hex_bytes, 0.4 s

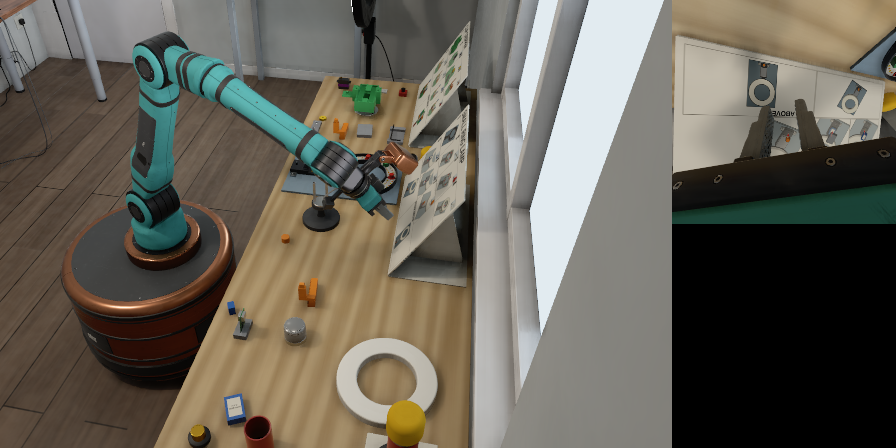R 118 910 1106, 55 80 25, -39 -1 92, 26. Camera 1029, 0 65 76, 100 0 0

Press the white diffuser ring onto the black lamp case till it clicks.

90B3647299D47FBA4BC3D
